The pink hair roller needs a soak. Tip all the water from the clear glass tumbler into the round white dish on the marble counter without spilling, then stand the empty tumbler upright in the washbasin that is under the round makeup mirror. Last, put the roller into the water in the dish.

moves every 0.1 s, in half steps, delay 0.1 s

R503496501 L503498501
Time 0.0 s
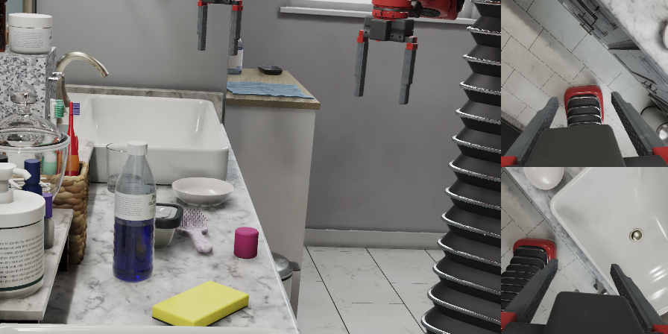C514 R482554720500600500420500559080e529492708 L560559627500600500420500560080e609494634

R503500501 L504502500
R503510501e497512499 L504512500e497512499
R504524500e499528498 L504524500e498528496
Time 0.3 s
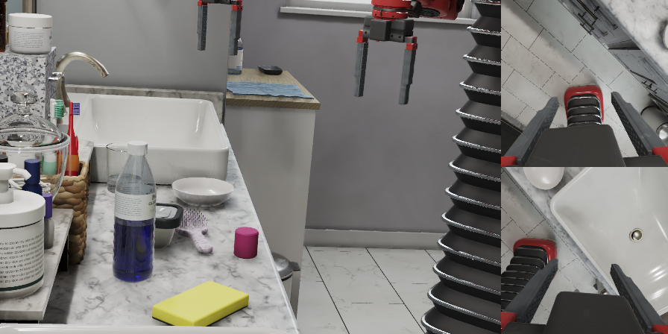C514 R482555720500600500420500559080e529492708 L560560627500600500420500560080e609495634

R504538500e499544498 L503540501e497544499
R503550501e499556498 L503550501e497554499
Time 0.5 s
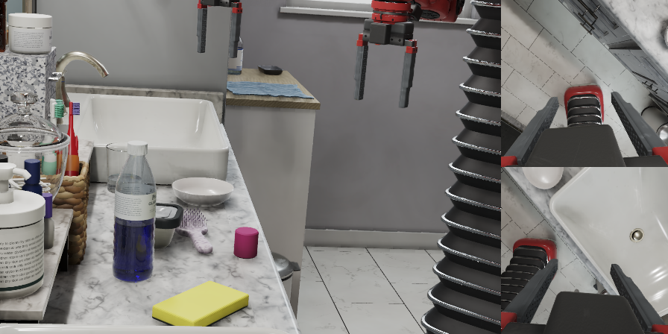C514 R482558720500600500420500559080e529496708 L560563627500600500420500560080e609498634

R503564501e499564498 L503564501e496562502
R503570501e500566500 L503570501e497566499
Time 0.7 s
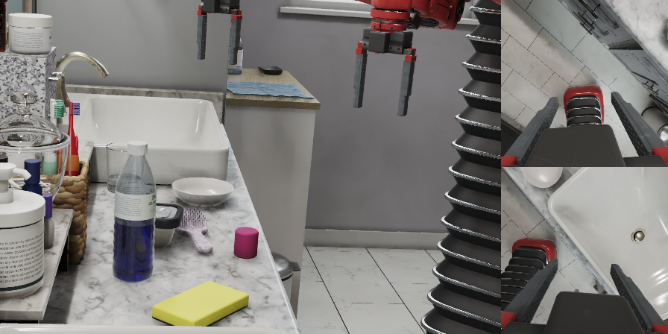C514 R482562720500600500420500559080e529501708 L560567627500600500420500560080e609504634

R504564500e499562498 L503564501e497562499
R504552500e499554498 L504554500e499554498
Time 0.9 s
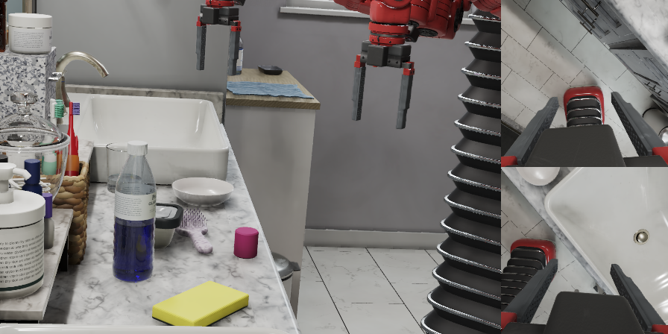C514 R482569720500600500420500559080e529507708 L560574627501600500420500560080e609509634

R504542500e499546498 L504544500e499546498
R503546501e499548498 L504546500e497548499
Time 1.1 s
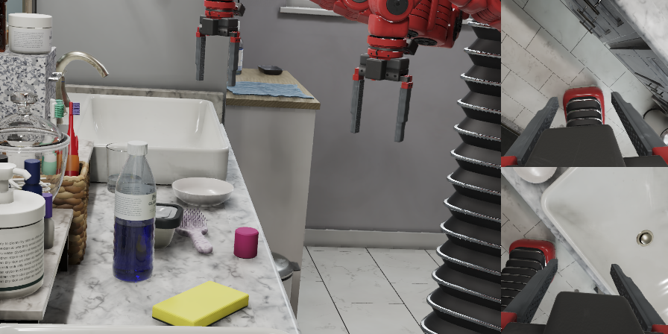C514 R482573720500600500420500560080e529511708 L560578627500600500420500560080e609514634

R503548501e499552498 L503548501e497552499
R502552499e497556499 L502552499e497556499
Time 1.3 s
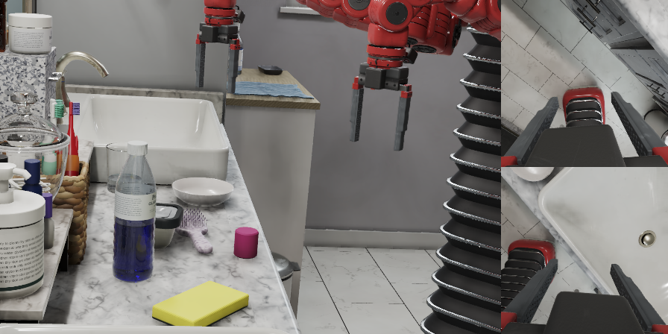C514 R482578720500600500420500559080e529516708 L560583627500600500420500560080e609518634

R502552499e499558498 L502554499e497556499
R504552500e499558498 L503554501e497556499
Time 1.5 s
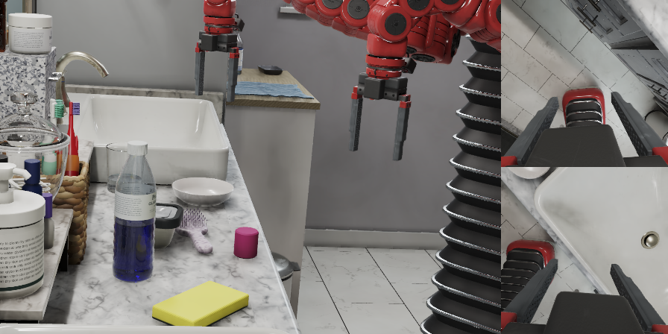C514 R482584720500600500420500559080e529520708 L560589627500600500420500560080e609523634

R504552500e499558498 L503552501e497556499
R504548500e497554499 L503548501e497554499
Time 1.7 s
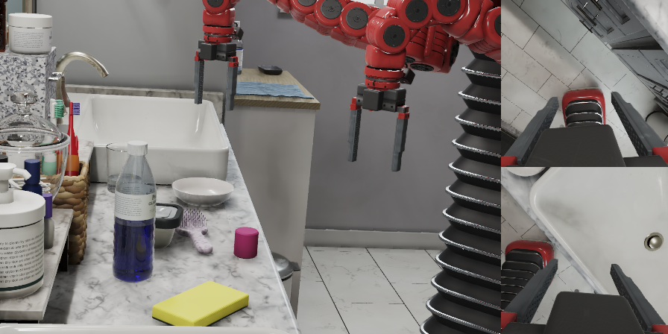C514 R482587720500600500420500559080e529526708 L560592627500600500420500560080e609528634

R503538501e497546499 L503538501e497546497
R503522501e497530499 L503524501e497532499
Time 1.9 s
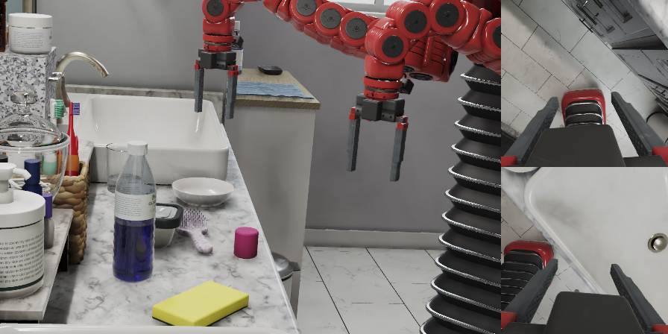C514 R482593720500600500420500559080e529530708 L560598627500600500420500560080e609532634

Re497514499 Le497514497
hold
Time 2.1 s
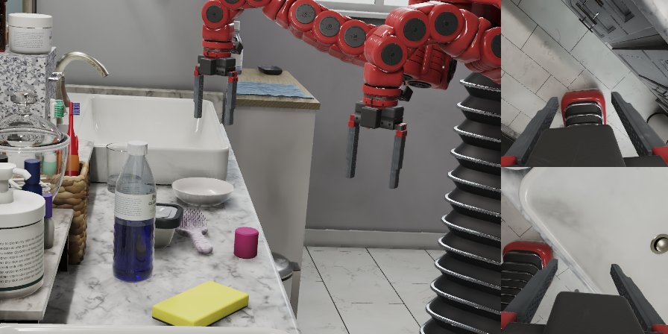C514 R482594720500600500420500559080e529532708 L560599627500600500420500560080e609534634

hold
R503500501
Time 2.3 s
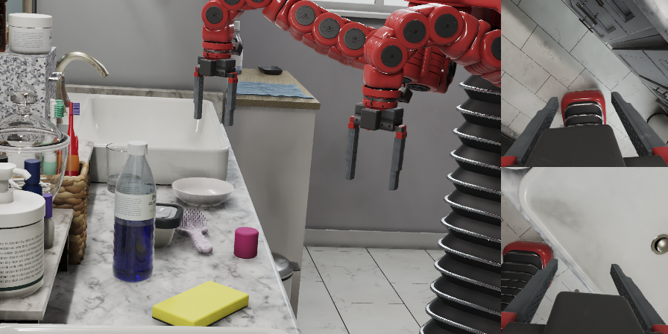C514 R482594720500600500420500560080e529532708 L560599627500600500420500560080e609534634

hold
hold
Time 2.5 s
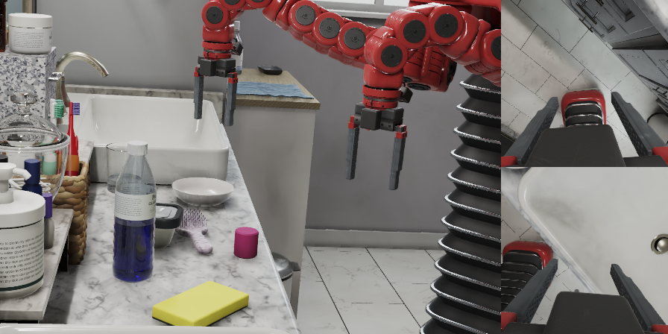C514 R482594720500600500420500559080e529532708 L560599627500600500420500560080e609534634

R492498481498502505493 L486500486494504507500e496508500
R481500458495506509481e503496490 L468502470488508513496e493520503
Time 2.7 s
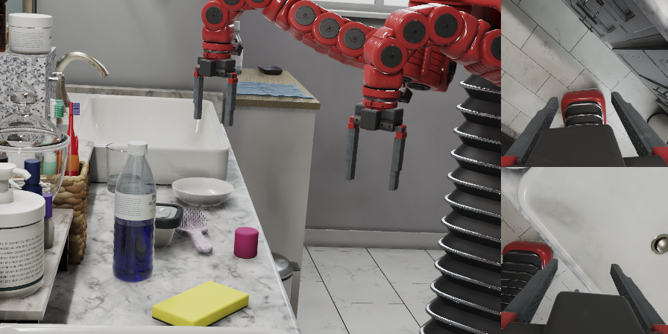C514 R482594719500600500420500560080e529532708 L560599627500600499420500560080e609534634

R463500425490512517500e501494487 L445504451481512521500e489532505
R452500403485516521475e503498481 L430506440475514528494e488540507
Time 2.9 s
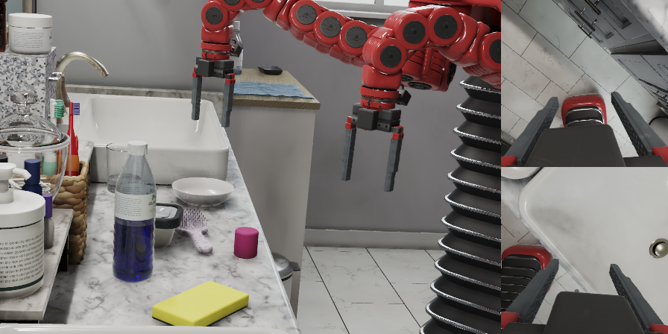C514 R478594712495600496422498563055e529531707 L554600622492599493423498563074e608537634

R444496391483520527500e506502478 L421504435472516531500e490546508
R447496392482520529494e507506475 L421504435470516532500e493544505
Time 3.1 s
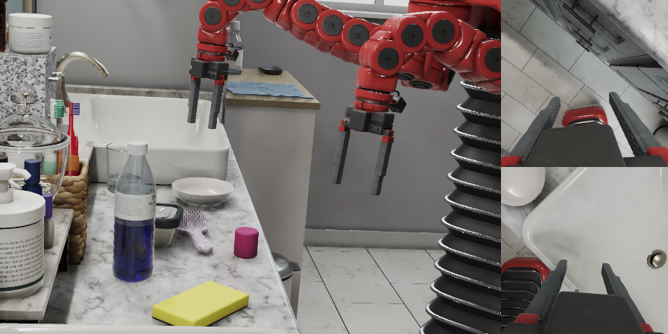C514 R472594702487599492426496568047e530531704 L546601616483597486426497567074e607540635

R450494399482522531500 L421502435471516534500
R456492408482522531496e524514469 L421502435470516532497e494550502
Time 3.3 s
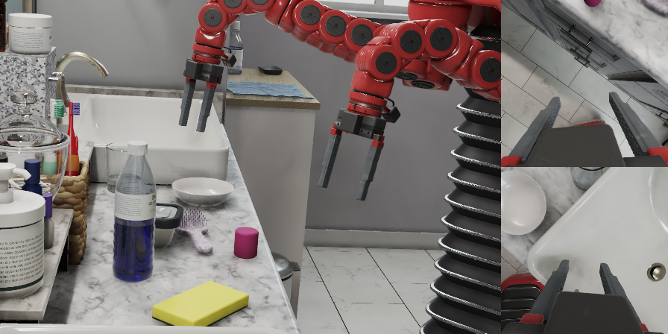C514 R469594695481597488430494571046e531531701 L541601612476595480429496570074e606544635

R459492415482520529500e518514475 L423500434471518534500e491562504
R459490422482520529497 L422498437471518534500e488574507
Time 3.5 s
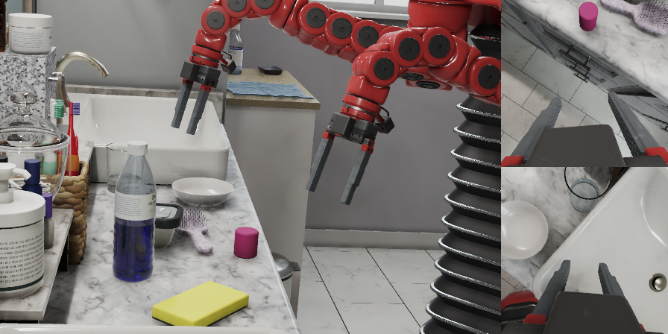C514 R465594688472595485435493576042e534533698 L534602606466591474433496574071e605548635

R461490427482520529500e495640509 L422498437471516534500e487574505
R463490425481520532500e497642510 L425500438470516532500e484570504
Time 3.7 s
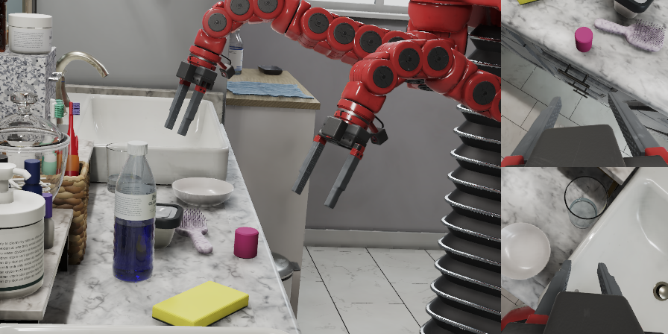C514 R461592684465592483442493581039e534539697 L527601601456585469437496578071e604554636

R465494404480516534500e502626506 L426500440468516533500e488560496
R468496396480516534497e504602500 L429496438470516532500e496546484
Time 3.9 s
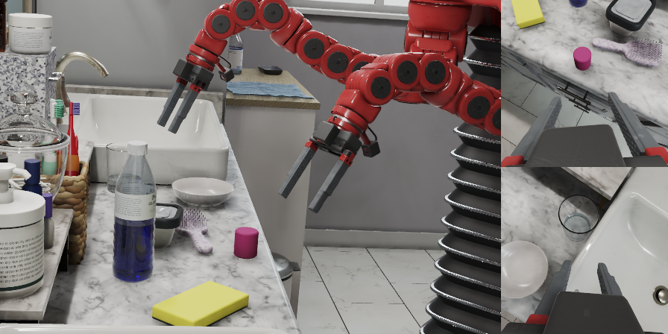C514 R456592675452586480448491585036e534550697 L519602594445575464442498582071e603560636

R467492410479520533500e504580494 L439496447474514530500e501532480
R466486423477522533500e501568491 L453494459479512524500e501522480
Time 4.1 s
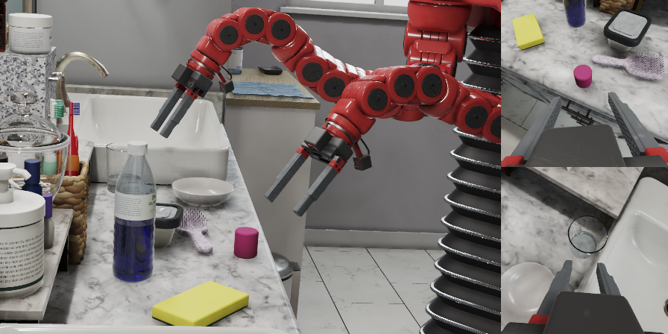C514 R454591669445581479453491588036e534557697 L514602590439570461445499584071e602562634

R470488439479520528500e498560490 L473494476487508516500
R478488451481514523500e499548492 L487492490493504509500
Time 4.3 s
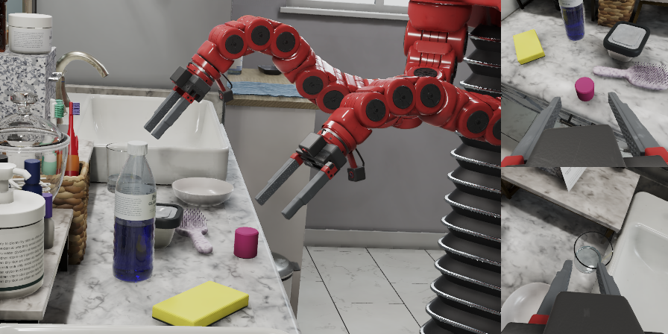C514 R451590663437574478459493591036e534562696 L511602588435564460448500585071e602564633

R487492473489508515500e497532493
Re498516494
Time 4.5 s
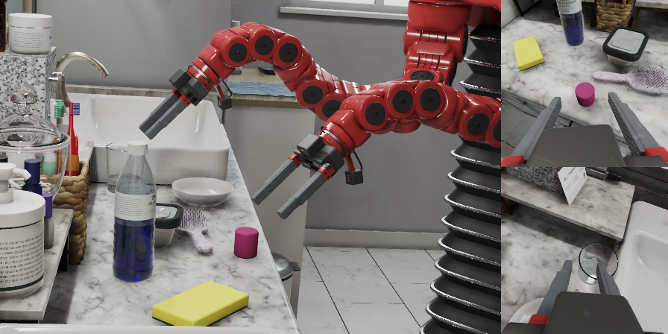C514 R449590659433570477463495593036e534565696 L510602588434563460448500586071e602564633

hold
R501498502
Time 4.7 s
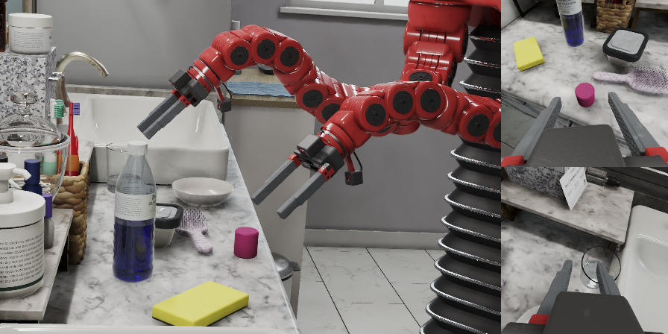C514 R449589659431569477463494593036e534566696 L510602587433563460448500586071e603564633

hold
hold
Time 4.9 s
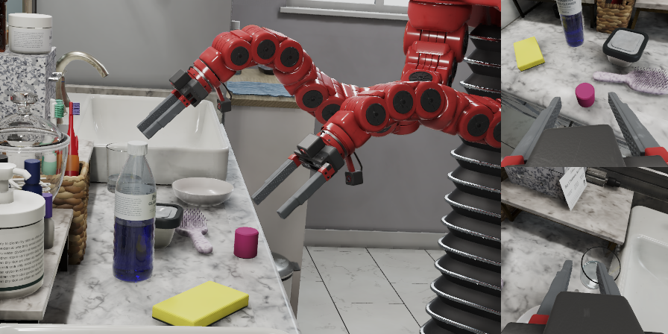C514 R449589659431569477463494593036e534566696 L510602587433563460448500586071e603564633

hold
R505496502 L504496500
L507494501
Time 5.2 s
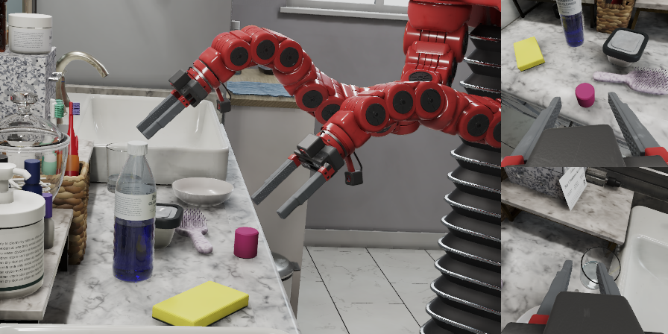C514 R448590659431569477463494593036e534566696 L510602587433563460448500586071e603564633

hold
hold
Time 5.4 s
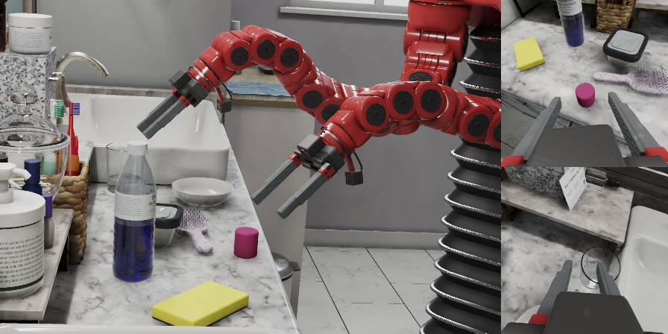C514 R449589659431569477463494593036e534566696 L511601587433563460448500586071e603565633

R503496501
L501498502
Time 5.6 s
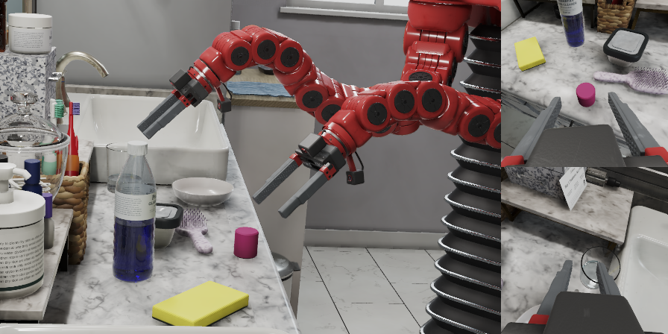C514 R449589659431569477463494593036e534566696 L511601587433563460448500586071e603565633

hold
R497506499 L495506498500500500497
R490522496 L485522491
